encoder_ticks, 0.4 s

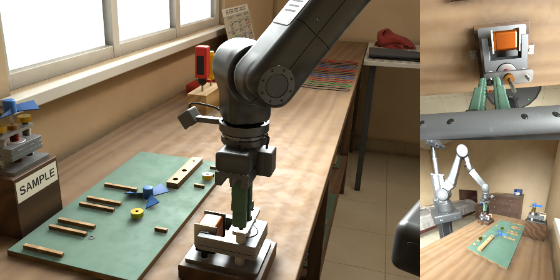R joints -58 36 103 0 41 38, 337 315 119, 0 0 -100, 34 -94 0, 11. Torso joints 491. Base. Camera -18 809 466, 61 -72 -35, -76 -65 0
1393,2462,3215,2047,2517,2478,11,491,0,0,2048

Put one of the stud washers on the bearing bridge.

1395,2477,3217,2047,2501,2476,9,491,0,0,2048
